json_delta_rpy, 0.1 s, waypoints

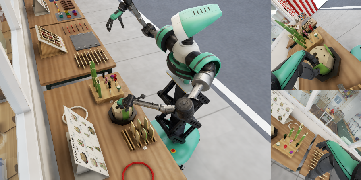R 323 -501 468, 0 0 -100, 100 0 0, 96, tips 15 -12 123, 21 106 124, 4 106 125, -13 107 122, -28 104 102. L 478 21 128, 0 -2 -100, -3 100 -2, 4, tips 16 -38 124, 25 -56 125, 6 -57 125, -10 -43 56, -22 -42 51. Base. Camera 846 971 1241, -31 -67 -67, -91 42 0

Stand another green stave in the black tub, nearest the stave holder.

{"right": {"position": {"x": 0.2, "y": 0.2, "z": 0.3}, "rotation": {"roll": -0.1, "pitch": -0.1, "yaw": 0.0}}, "left": {"position": {"x": 0.6, "y": 0.2, "z": -19.4}, "rotation": {"roll": -0.4, "pitch": -0.1, "yaw": 0.6}, "grip": 0.00, "thumb": {"thumb_x": 2.5, "thumb_y": -17.4, "thumb_z": -6.2}, "index": {"index_x": -2.9, "index_y": 8.4, "index_z": -3.6}, "middle": {"middle_x": -0.6, "middle_y": 8.5, "middle_z": -3.9}, "ring": {"ring_x": 0.2, "ring_y": 0.6, "ring_z": 0.3}, "little": {"little_x": 0.9, "little_y": 1.3, "little_z": 1.1}}, "base": {"forward": -0.2, "left": -0.6, "turn_left": -0.1}}
